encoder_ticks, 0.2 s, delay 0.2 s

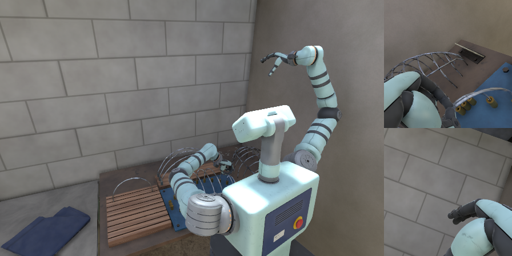R joints 137 97 -60 90 -118 99 -160, 378 -352 687, 62 35 -70, 78 -28 55, 81, tips 13 -10 103, 18 89 104, 3 90 105. L joints 81 7 -65 63 120 -71 -18, 417 -191 87, -12 -6 -99, 19 98 -8, 0, tips 15 -33 90, 16 -43 91, 5 -38 53. Torso joints 290. Base. Camera -331 513 827, 78 -48 -40, -53 -85 0
3603,3157,1366,3074,706,3175,233,81,13,-10,103,18,89,104,3,90,105,2966,2127,1314,2768,3414,1238,1839,0,15,-33,90,16,-43,91,5,-38,53,290,0,0,2048

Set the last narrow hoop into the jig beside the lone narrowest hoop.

3603,3157,1366,3075,706,3175,233,81,13,-10,103,18,89,104,3,90,105,2965,2132,1314,2773,3414,1238,1840,0,18,-51,78,20,-27,79,5,-38,53,290,0,0,2048
